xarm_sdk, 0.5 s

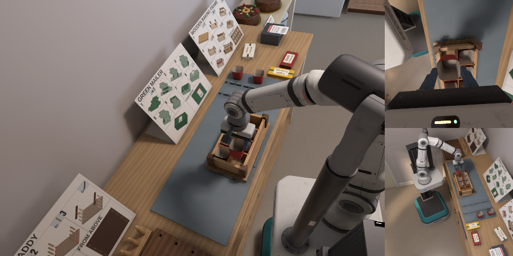R 197 377 197, 0 3 -100, 23 97 3, 55. Base. Camera -346 292 1033, 56 26 -79, 23 -96 -15
arm.set_servo_cartesian([197.3, 377.3, 196.6, 178.5, -0.2, 166.7])
arm.set_gripper_position(424)
base.move(0.0, 0.0, 0.0)

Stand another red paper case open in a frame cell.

arm.set_servo_cartesian([200.7, 374.9, 169.1, 178.6, 0.1, 167.2])
arm.set_gripper_position(401)
